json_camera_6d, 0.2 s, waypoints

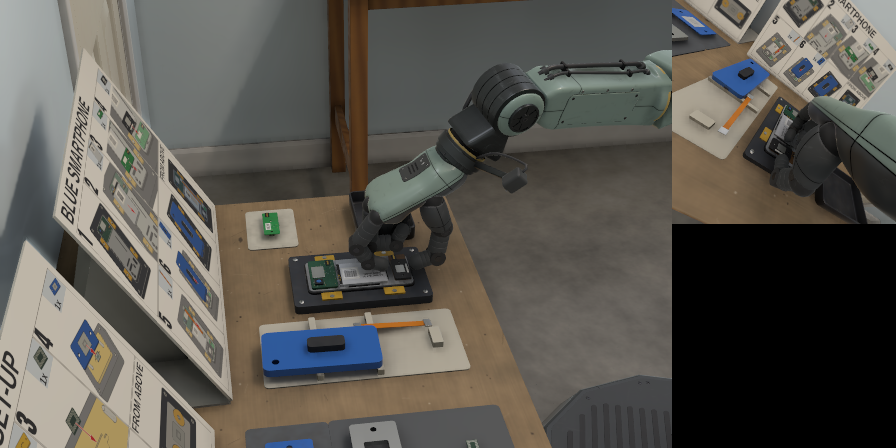R 81 59 1274, -4 85 53, -99 4 -12, 14, tips 22 33 129, 23 79 130, 7 52 89, -13 48 80. Base. Camera 756, -2 -84 -54
{"arm": {"position": [0.081, 0.059, 1.274], "rotation": [0.125, 0.532, -0.838, -0.992, 0.037, -0.124], "gripper": 0.014, "thumb": [0.022, 0.033, 0.129], "index": [0.023, 0.079, 0.130], "middle": [0.007, 0.052, 0.089], "ring": [-0.013, 0.048, 0.080]}, "base": [0.000, 0.000, 0.000]}

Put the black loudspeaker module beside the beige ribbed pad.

{"arm": {"position": [0.081, 0.059, 1.275], "rotation": [0.124, 0.532, -0.837, -0.992, 0.038, -0.122], "gripper": 0.005, "thumb": [0.022, 0.038, 0.129], "index": [0.024, 0.071, 0.131], "middle": [0.008, 0.053, 0.089], "ring": [-0.013, 0.049, 0.079]}, "base": [0.000, 0.000, 0.000]}
